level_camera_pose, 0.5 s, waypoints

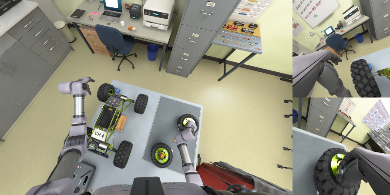R 362 916 83, 0 100 0, 76 0 65, 10, tips 15 35 124, 22 61 125, 5 58 125, -12 43 56, -28 40 51. L -439 700 361, 0 100 0, 4 0 -100, 96, tips 15 12 123, 26 -105 124, 5 -106 125, -16 -106 122, -40 -102 103. Base. Camera 1773, 0 93 36, 100 0 0
R590729271500600500576500565010t500500500i500500500m500500500r500500500l500500500 L390675340500600500504500400096t500500500i500500500m500500500r500500500l500500500 B500500500

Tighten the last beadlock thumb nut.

R590729271500600500596500528000t505523491i499487496m500491495l500499501
